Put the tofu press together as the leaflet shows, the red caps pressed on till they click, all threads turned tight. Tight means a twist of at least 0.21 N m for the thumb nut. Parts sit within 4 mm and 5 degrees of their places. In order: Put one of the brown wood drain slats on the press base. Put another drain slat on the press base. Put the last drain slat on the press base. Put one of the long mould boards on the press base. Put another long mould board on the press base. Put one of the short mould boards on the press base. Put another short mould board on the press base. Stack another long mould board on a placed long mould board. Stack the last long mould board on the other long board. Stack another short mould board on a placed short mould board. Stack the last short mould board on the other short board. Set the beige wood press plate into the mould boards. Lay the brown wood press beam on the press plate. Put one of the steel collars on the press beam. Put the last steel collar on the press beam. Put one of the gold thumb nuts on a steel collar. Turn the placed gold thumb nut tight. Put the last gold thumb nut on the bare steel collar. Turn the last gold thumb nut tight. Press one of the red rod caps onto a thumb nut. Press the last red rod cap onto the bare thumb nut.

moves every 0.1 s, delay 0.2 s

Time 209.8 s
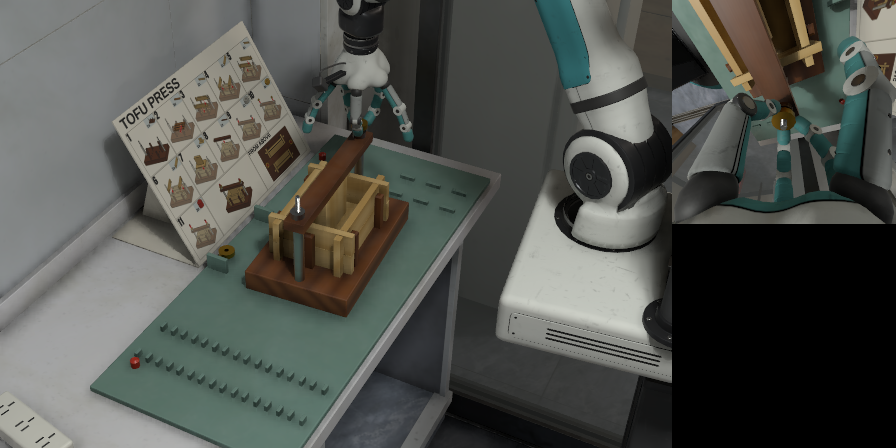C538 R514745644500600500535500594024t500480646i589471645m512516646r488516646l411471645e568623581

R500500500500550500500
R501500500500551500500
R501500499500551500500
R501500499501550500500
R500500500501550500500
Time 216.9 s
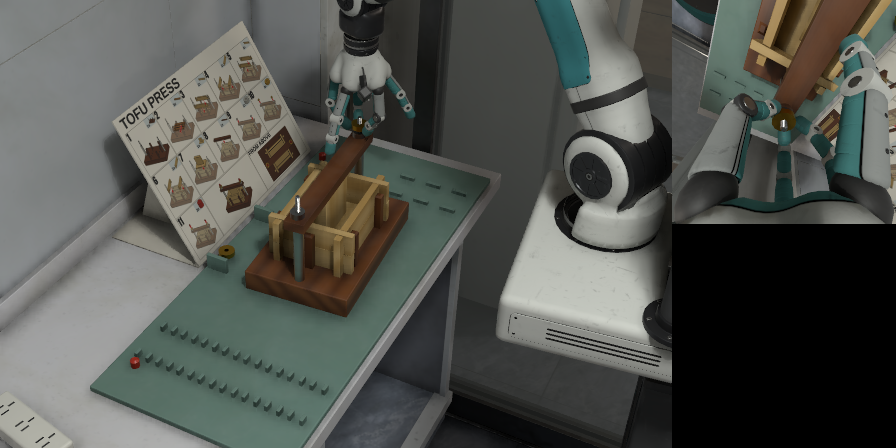C538 R514746644500600500454500589025t500480647i590470645m512516647r488517646l408470644e567624581

R501499500500550500500
R501499500501551500500
R501499500501551500500
R501499499500550501500
R502499499500550501500
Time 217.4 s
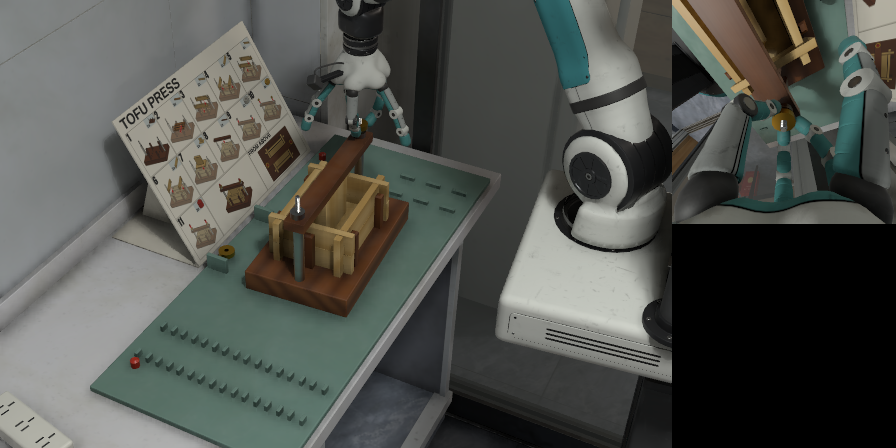C538 R514746644501600500546500589025t500480647i590471645m512517647r487517646l409470645e567624581

R502499499500550500500
R501499499500550500500
R501499499500551500500
R501499499500551500500
R501499499500550500500
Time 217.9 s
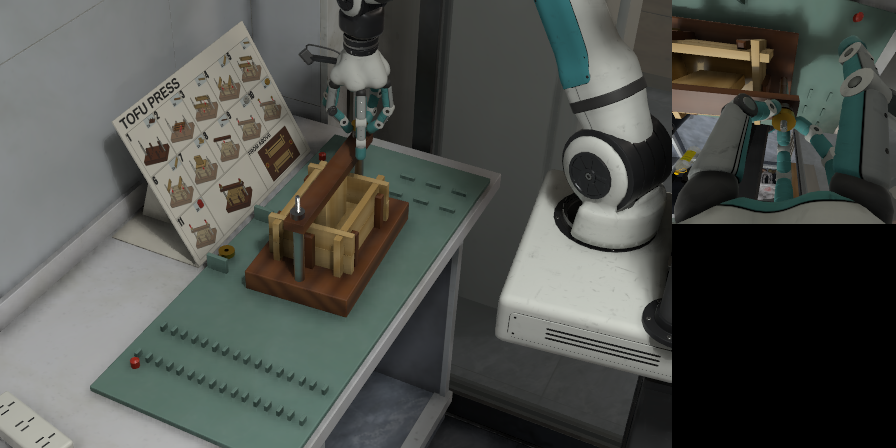C538 R514746644500600500599500513025t500481647i590471645m512517647r487517646l410470645e568623581

R501499499500544500500
R501499499500525500500
hold
Rr506492495
hold
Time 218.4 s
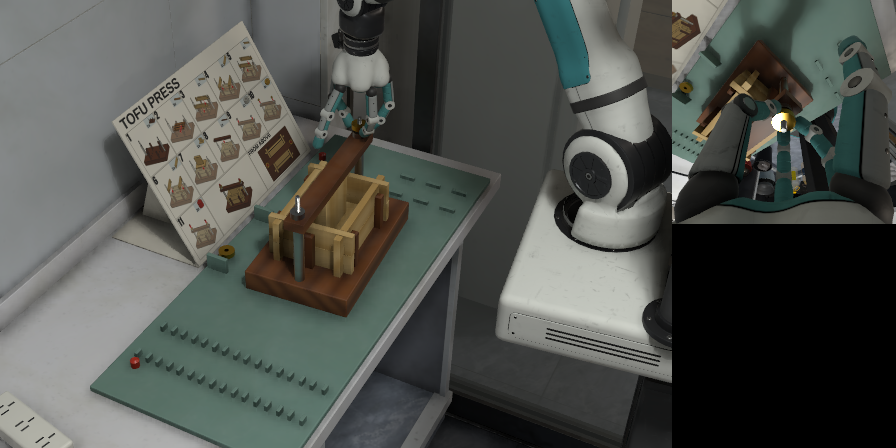C538 R514746644500600500584500445025t500480647i590471645m512517647r487517646l410470645e568623581

Rt500507496m495495497r504495497
R501499499500499500500t500502499m499499499r501499499
R501499499500492500500t500499500m500501500r499500500
R501499499500473500500m500501500r499501500
R501499499500456500500m500501500
R501499499500450500500t500499500m501500500r500501500
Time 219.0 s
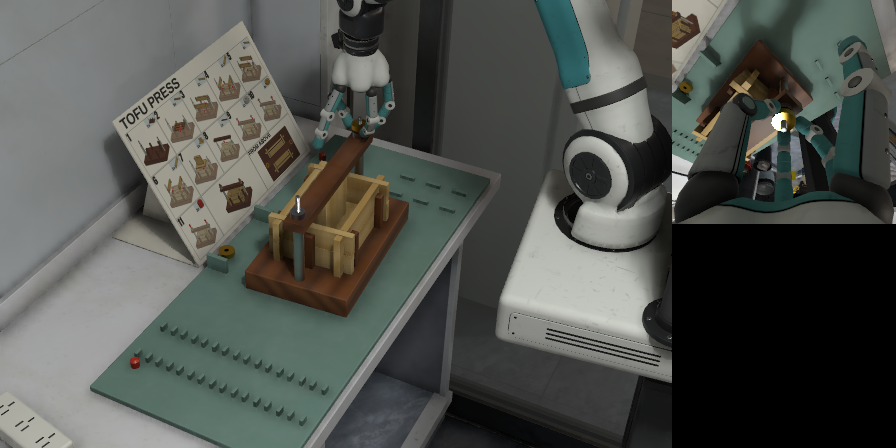C538 R514746644500600500589500455027t500479647i590471645m512518647r486518646l410470645e568623581

R501499500500449500500t500497500m503502500r498503500
R501499500500449500500t500497499m503502499r499502500
R501499500500449500500i504499498m502502499r500501500l496499498
R501499499500449500500i513496492l488496492
R501499499500449500500t500499500i518494489l484495489
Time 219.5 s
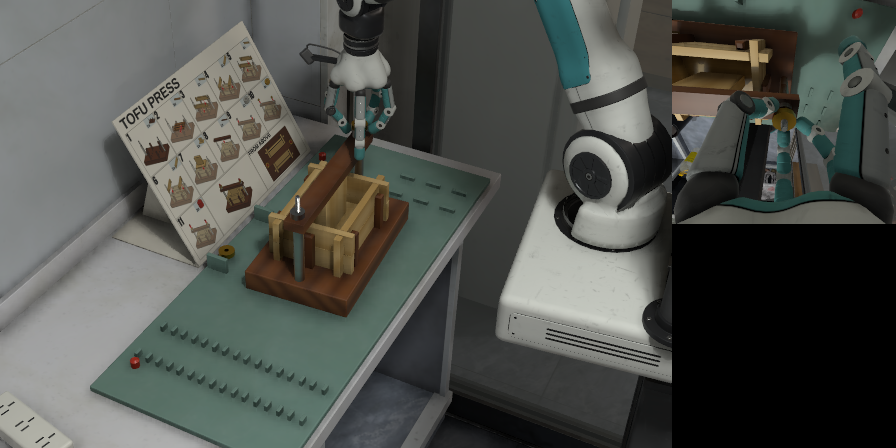C538 R514746644500600500588500547033t500476647i590471645m515520646r485520646l410470645e568623581

R501499500500450500500i517494488r500500501l484495489
R501499500500450500500i511496491l489497492
R501500500500449500500l493498494
R501500500500449500500i504499496m500500501l497499497
R501499499500449500500i504499497l496499496
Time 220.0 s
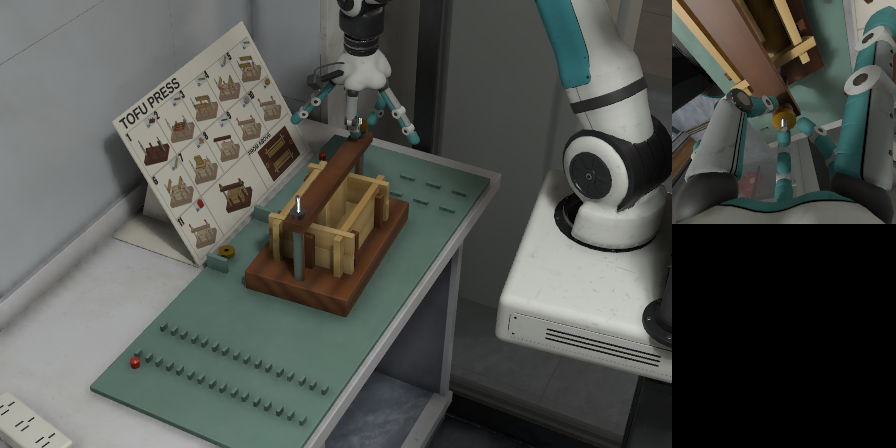C538 R514746644500600500511500599034t500475646i608465634m515521646r486520647l390464632e568623581

R500499499500449500500l498499498
R500499500500449500500l498499498
R501499500500450500500i503499497l498499498
R501499500500450500500l496499496
R501499499500449500500
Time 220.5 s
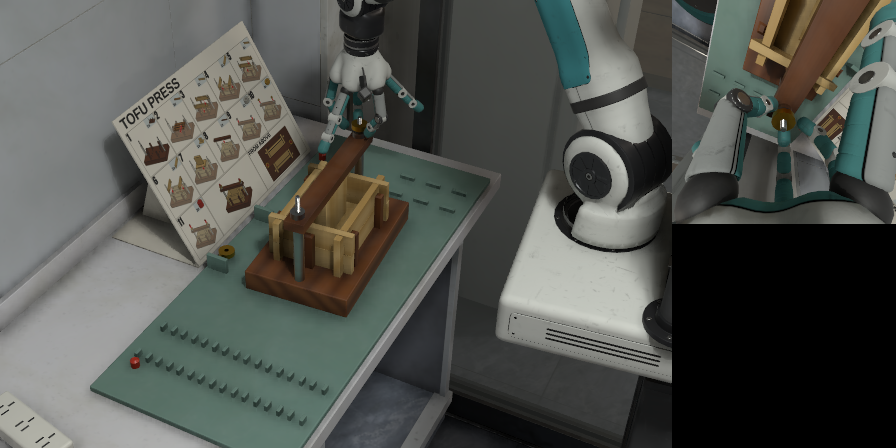C538 R514746644500600500424500565034t500475646i611464631m515521647r486520647l391464633e568623581

R501499499500449500500
R501499500501449500500l498499498
R501499500501449500500
R501499499500449500500
R501499499500450500500l496499496
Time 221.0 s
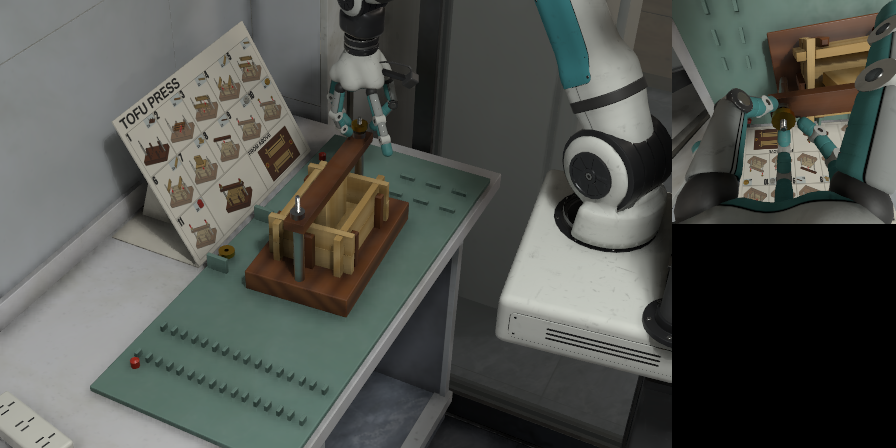C538 R514746644500600500404500474034t500475646i612463629m515521647r486520647l391464633e568623581

R501499500500450500500
R501499500500449500500
R501500500500449500500l497499498
R501499499501449500500
R501499499501449500500l497499497
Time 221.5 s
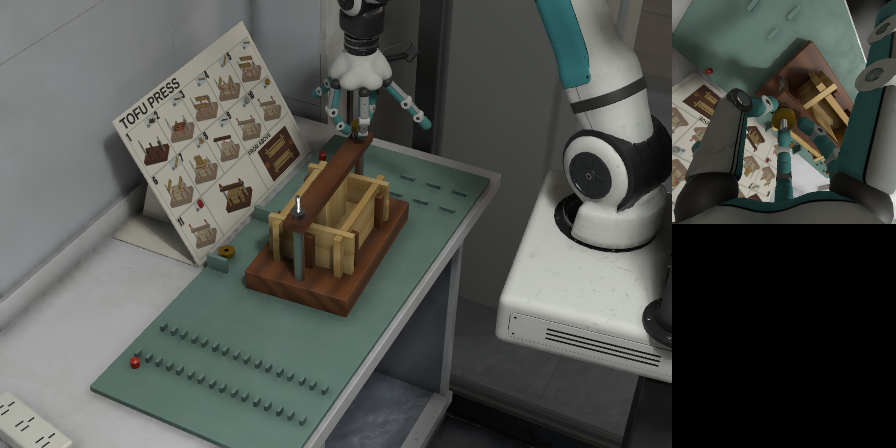C538 R514746644500600499467499405034t500475646i612463629m515521647r486520647l391464632e568624581

R501499499500451500500
R501499500500467500500
R501499500500487500500
hold
hold
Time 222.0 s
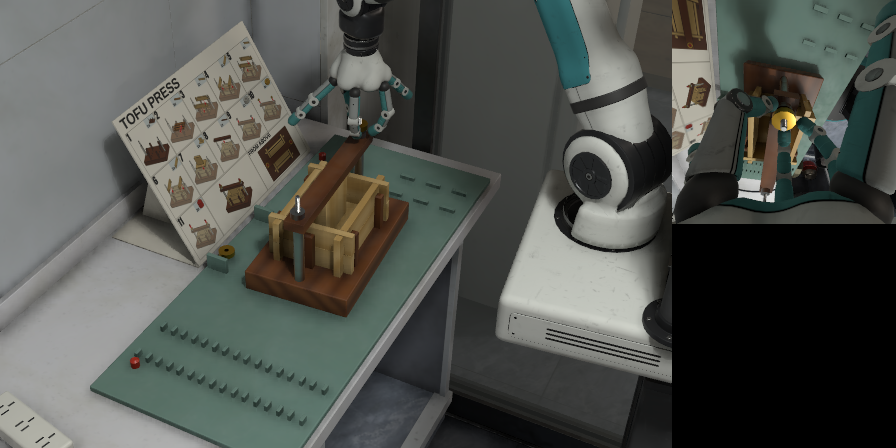C538 R514746644500600500544500410034t500475646i612463629m515521647r486520647l388463629e568623581

Rm499499499r501498499
R500499500500502500500t500504500m497496499r503495499
hold
R501499499500502500500t500504500m497496500r503496500
R501499499500504501500t500504500m499499500r500501500
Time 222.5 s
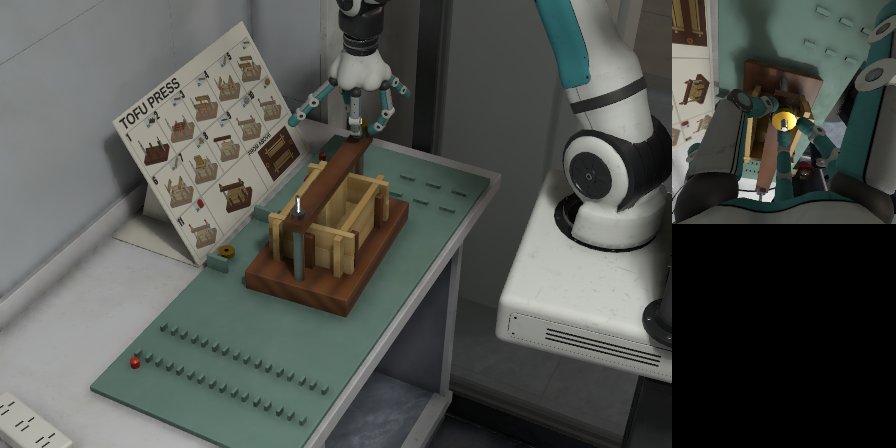C538 R514746644500600500543500410028t500477646i612463629m513518646r487517647l388463629e567624581

R501500500500509501500t500502499r501499499
R501500500500526500500t500506497i497501503m497496497r503495497l503501503
R501500500500542500500t500507496i494502505m496495496r504493496l506502505
R501499499500549500500t500507496m495495496r504492496
R501499499500550500500t500508496i494502505m495494497r504491496l506502505
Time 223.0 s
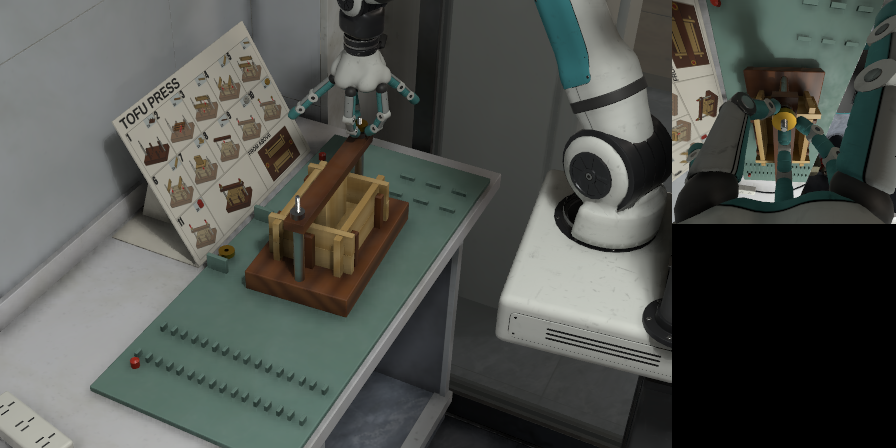C538 R514746644500600500505500400025t500479646i610464631m513517646r489517646l390464631e568624581

R501499500500550500500t500509495i494502505l506502505
R501498500500550500500i494502505l506502505
R501499500500551500500i494502504l506502504
R501499499500551500500i494502504l506502504
R501498499500550500500
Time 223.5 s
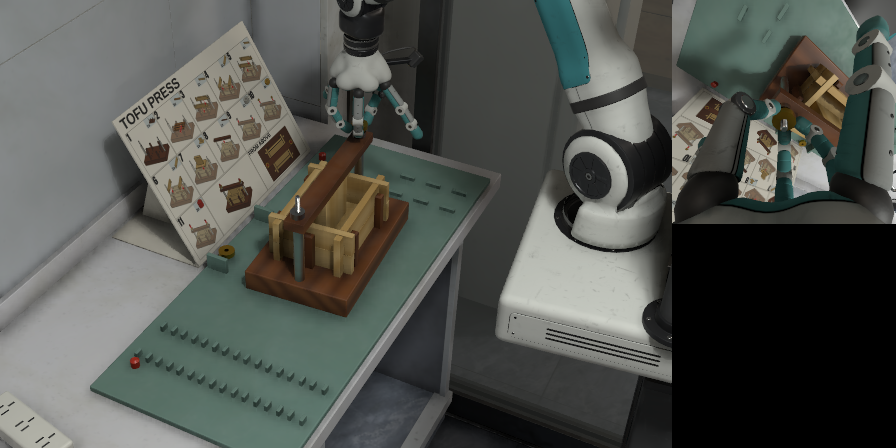C538 R514746644500600500421500439024t500480646i601467639m512516646r489516646l399467639e568623581

R501499499500550500500i494502503l506502503
R501499499500550500500
R501499499500550500500
R501499499500551500500i495502502r505491495l505502502
R501499499500551500500
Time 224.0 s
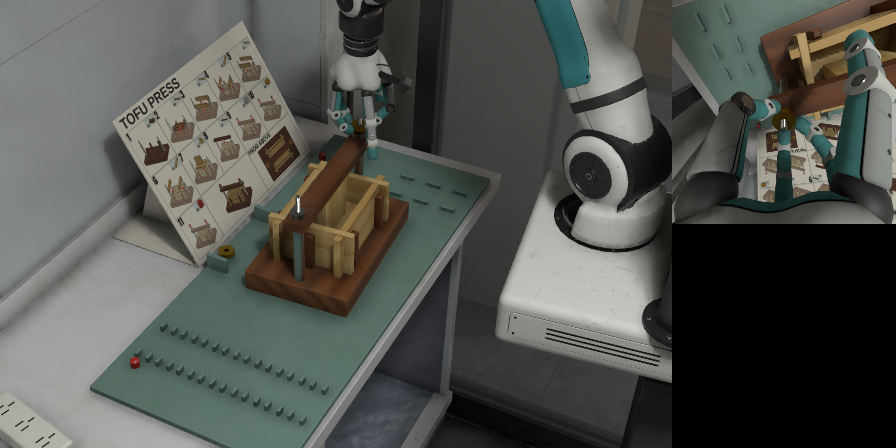C538 R514746644500600500404500529024t500480646i593470643m512516646r488516646l407470643e567623581

R501499499500550501500
R501499499500550501500
R501499499500550500500
R501499499500550500500
R501498499500550500500
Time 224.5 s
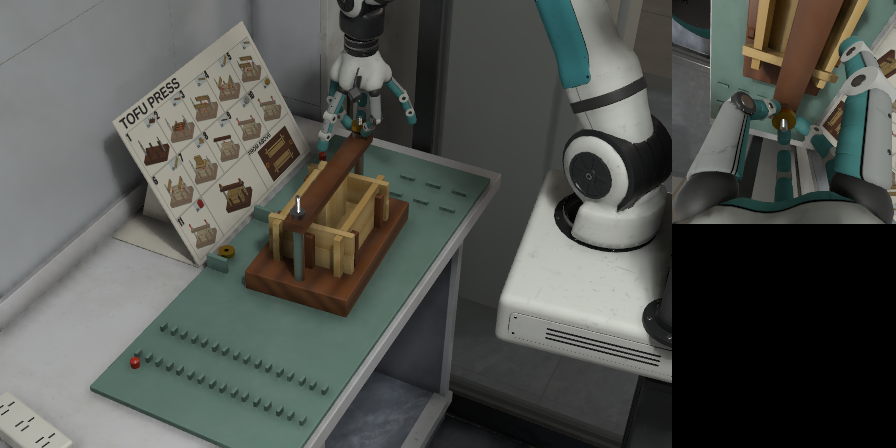C538 R514746644500600500469500595024t500480646i590471644m512517646r488516646l410471644e568623581

R501498499500551500500
R500499499500551501500
R500499499500550501500
R500498499500550500500
R500499499500550500500
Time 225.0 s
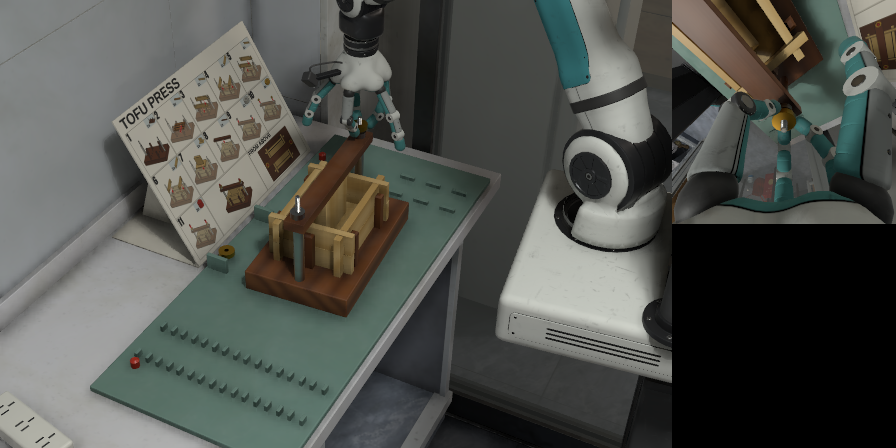C538 R514746644500600500561500579024t500480646i590471644m512517646r489516646l410471644e568624581

R500499500500550501500
R500498500500551501500t500508496m495494496r504490495l501500501
R500499500500551500500
R500499500500550500500
R500498499500550500500
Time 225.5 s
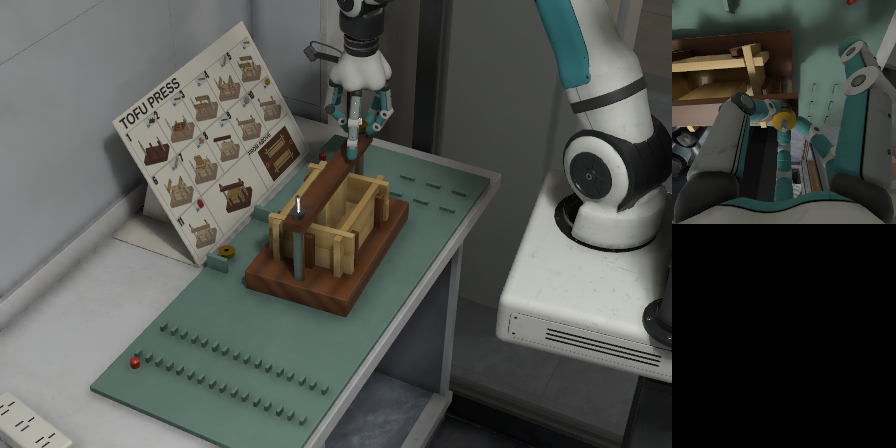C538 R514746644500600500600500495024t500480646i590471644m512517646r488516646l411471645e567624581

R501498500501537500500
R501499500501516500500
hold
hold
Rt500506498m497496498r503493497
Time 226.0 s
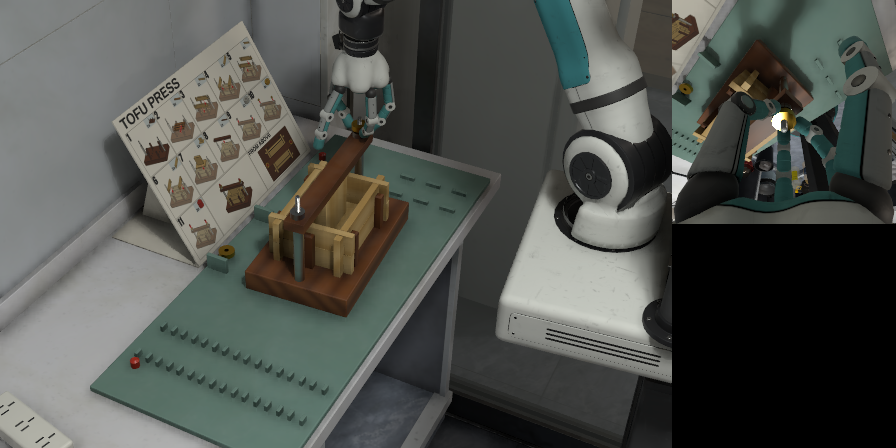C538 R514746644500600500584500446024t500480646i590471644m512517646r488516646l411471645e567624581

R500498500500495500500t500502499m499499499r501498499
R500498500500477500500t500499500m500501500r500501500
R501499500500458501500m501500500r500501500
R501499499500450501500t500499500m501500500r500501500
R501499499500449500500t500499500
R501499500500449500500t500498499i502499499m501501499r499501499l498499499
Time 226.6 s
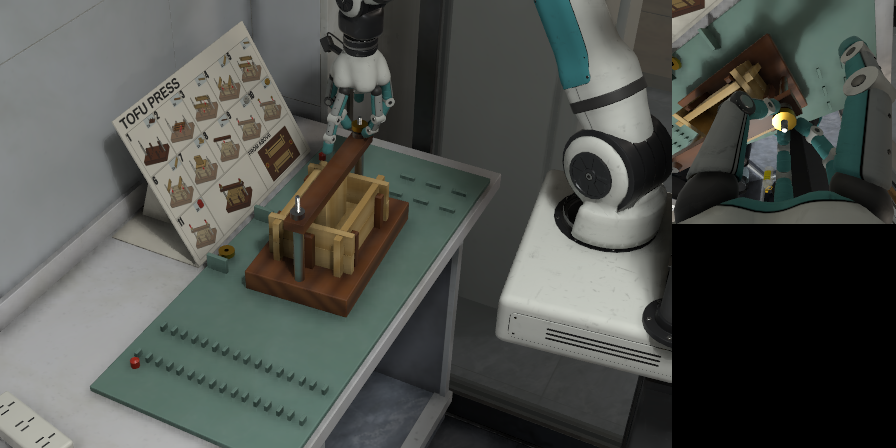C538 R514746644500600500599500487028t500478646i590471644m512519646r487517647l411471645e568623581

R501500500500449500500t500499499m501501499r499501499
R501500500500450500500
R501499499500450500500
R501499499500449500500t500499501i510497495m501500501r499502500l489497494
R501499499500449500500i513496493m501501501l485495491
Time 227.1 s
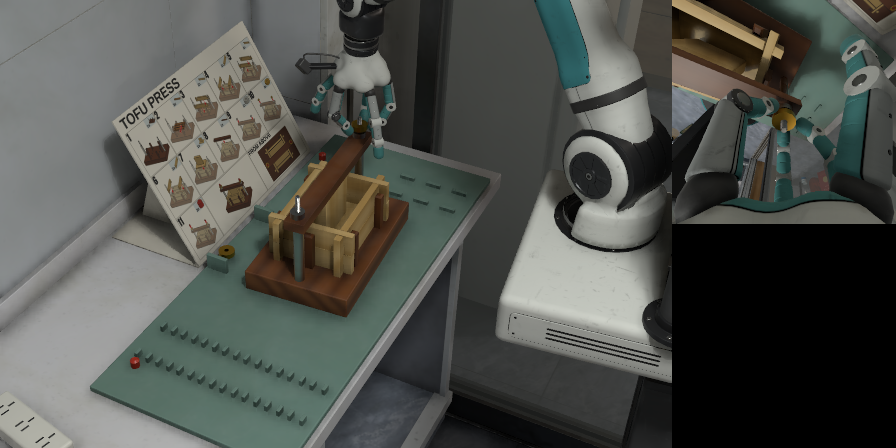C538 R514746644500600500567500574031t500477645i591470644m513519645r486518646l410470645e568624581

R501499500500449500500i516495490l485495490
R501499500500449500500t500499501i512496491l488496491
R501499500500449500500i508497493l491497493
R501499499500449500500i505498495l494498495
R501499499500450500500i504499496l497499497
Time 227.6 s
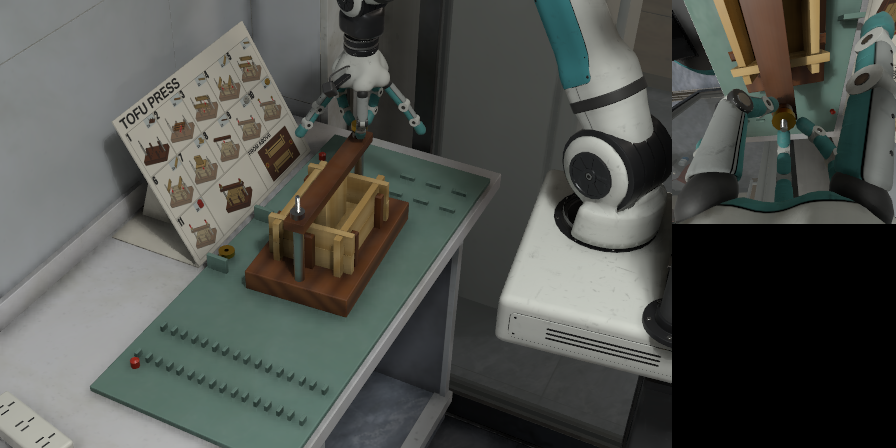C538 R514746644500600500476500597034t500475646i609465633m514520646r485520646l392465634e568623581

R501499500500450500500
R501499500500449500500
R501500500500449500500l497499497
R500500499500449500500
R500499499500449500500
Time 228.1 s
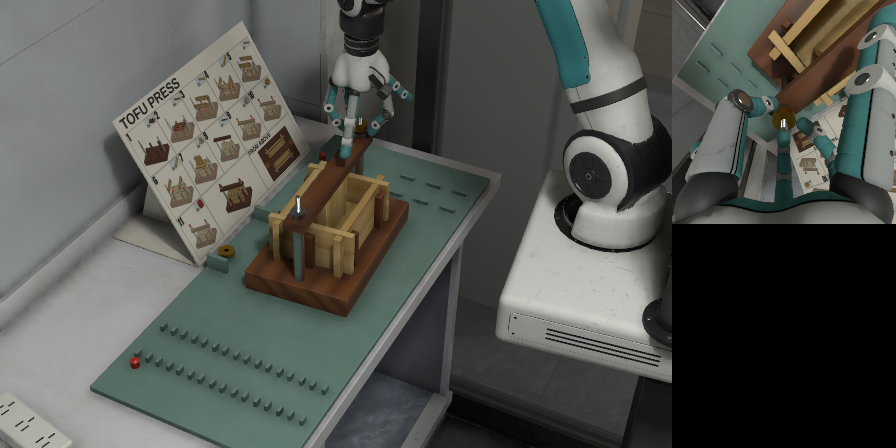C538 R514746644500600500406500535034t500475647i610465632m514520646r485520646l390464632e568624581

R501499500501449500500
R501499500501450500500
R501499499500450500500
R501499499500449500500
R501499500500449500500
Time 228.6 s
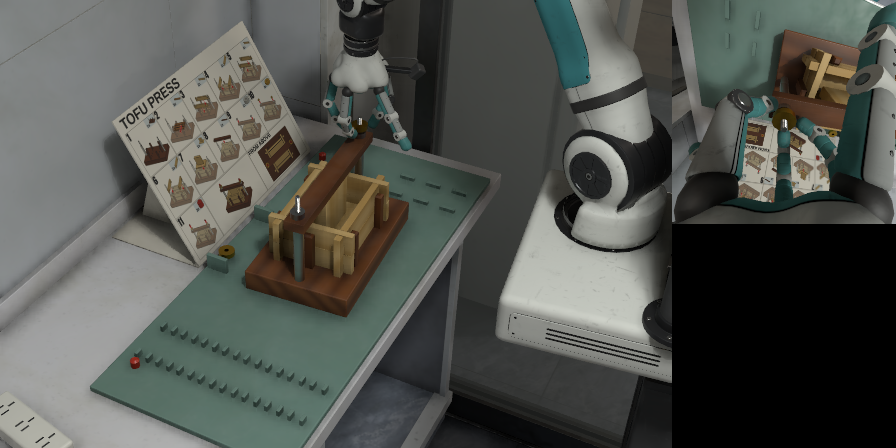C538 R514746644500600500418500442034t500475647i610465632m514520646r485520646l388463630e567624581

R501499500500449500500
R501499500500449500500
R501499499500450500500
R501499499500450500500
R501499500500463500500
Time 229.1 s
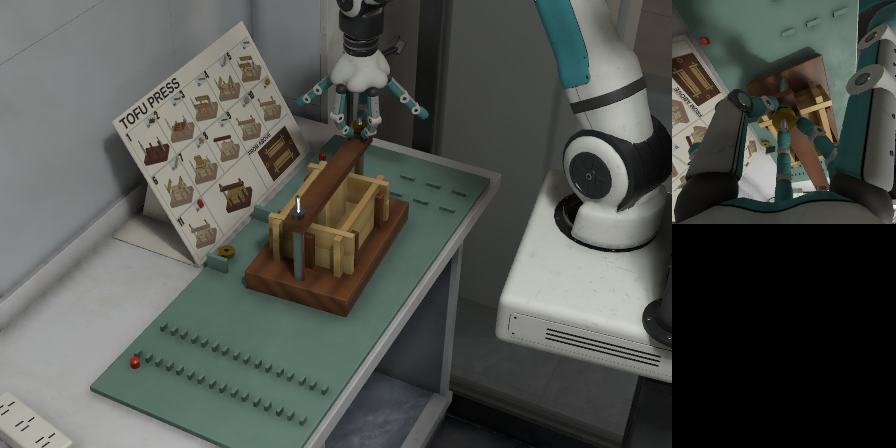C538 R514746644500600500502500400034t500475647i610465632m514520646r485520646l388463630e567624581

R501499500500483500500
hold
hold
Rt500503500i503499497m499499501r501499501l499500499
R501499500500502501500t500505500m498496501r502497501
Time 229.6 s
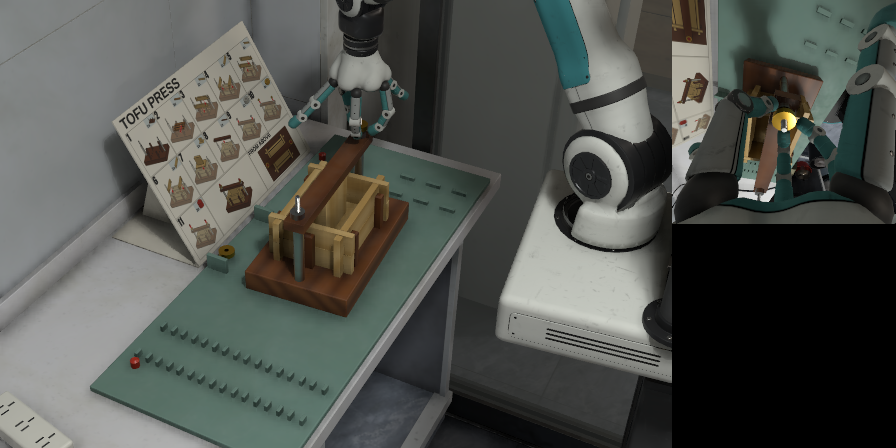C538 R514746644500600500544500410034t500475647i610465632m514520646r485520646l388463630e567624581

Rt500506500m497496500r503497500
R501499499500502500500t500506500m497495500r504495500
R501499499500504500500t500501499m499499499r504495499
R501500499500510500500t500504498m498497498r502498499
R501500499500526500500t500508495i500499499m495494496r503495496l501500500
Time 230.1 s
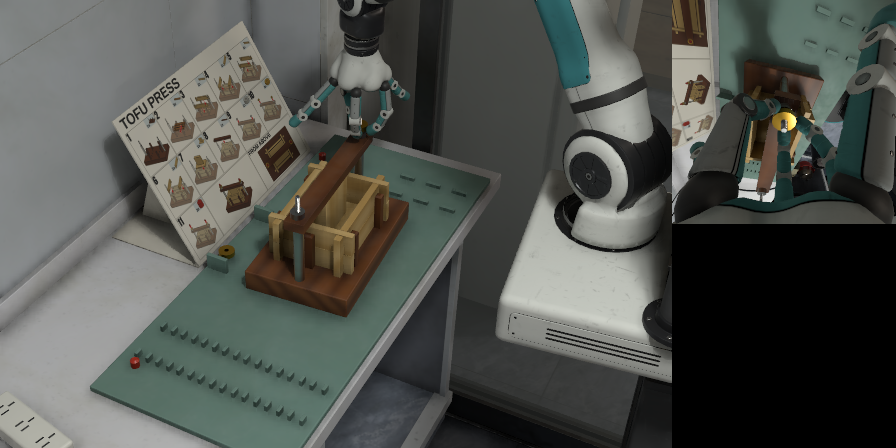C538 R514746644500600500541500409027t500479648i610465632m513517648r487518647l389464631e568623581

R501499500500542500500t500510495i497501503m494494496r503495496l504501504
R501499500500549500500t500510495i494502505m494494496l506502505
R501499499500550500500t500511495i494502505m493493496r504493497l506502505
R501499499500550500500t500512494i495502504m493492495r505492496l505502504
R501499499500550500500i496501503l505502504
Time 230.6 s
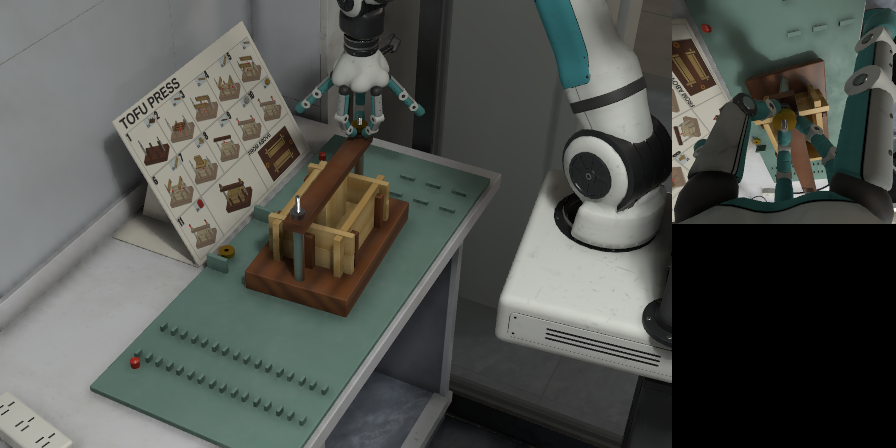C538 R514746644500600500477500403025t500480647i605466636m513517647r488517646l394466636e568624581

R501499499500550500500i497501502
R500499499500551500500
R500499499500551500500
R501499499500550500500i498501501
R501499499500550500500i497501502
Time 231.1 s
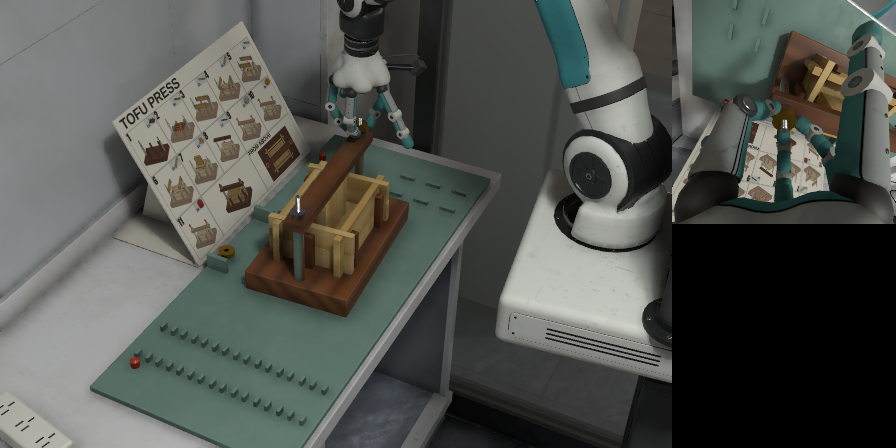C538 R514746644500600500407500464025t500480647i600468640m512517647r487516646l400468640e567624581

R500499499500550500500
R500499499500550501500i496501502
R501499500500551501500
R501499500500551500500
R500499499500550500500i497501501
